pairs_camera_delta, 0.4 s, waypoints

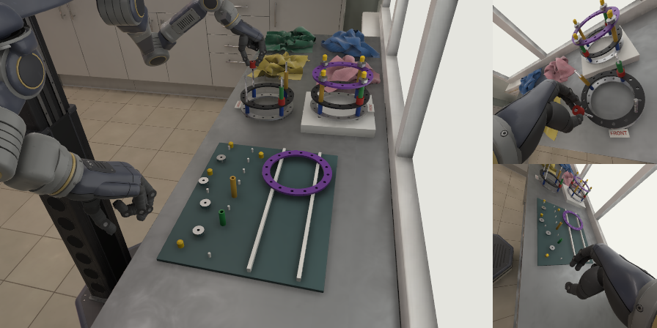R -194 86 590, 5 79 61, 75 -43 50, 33, tips 14 23 125, 24 71 125, 6 71 126, -10 40 66, -21 39 59. L 21 -342 1240, 4 80 60, -99 12 -9, 13, tips 15 -32 124, 24 -60 126, 7 -60 125, -10 -43 56, -22 -42 51. Base. Camera 641, -4 -79 -62

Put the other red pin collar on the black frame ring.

R: position x=+0 y=+0 z=+0 rotation rx=+0.1 ry=+0.0 rz=+0.0 grip=-1 thumb thumb_x=+0 thumb_y=+0 thumb_z=+0 middle middle_x=+0 middle_y=+1 middle_z=+0 ring ring_x=+0 ring_y=+1 ring_z=-1 little little_x=+0 little_y=+0 little_z=+0 | L: position x=+3 y=+40 z=+32 rotation rx=-11.8 ry=+1.5 rz=-1.2 grip=-13 thumb thumb_x=+2 thumb_y=-11 thumb_z=-3 index index_x=-1 index_y=+8 index_z=-3 middle middle_x=+0 middle_y=+4 middle_z=-2 ring ring_x=+0 ring_y=+0 ring_z=+0 little little_x=+0 little_y=+0 little_z=+0 | base forward=+0 left=+0 turn_left=+0.0
